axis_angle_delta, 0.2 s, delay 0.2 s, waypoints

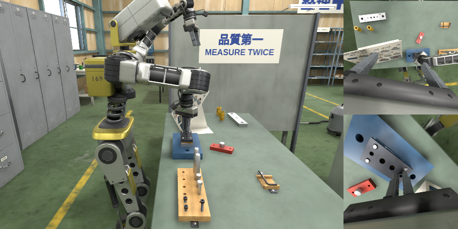R 331 37 93, 0 0 -100, -76 65 0, 11. L 395 210 520, 28 -9 -96, -30 -96 0, 110. Base. Camera 232 -1042 509, 2 95 -30, 100 -2 0

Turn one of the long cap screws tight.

right position: 0.0 0.1 -0.1; rotation: 0.00 0.00 -1.00 6.8; gripper: 0.0
left position: 0.1 -0.1 0.0; rotation: -0.33 -0.58 0.74 0.7
base: 0.0 0.0 0.0
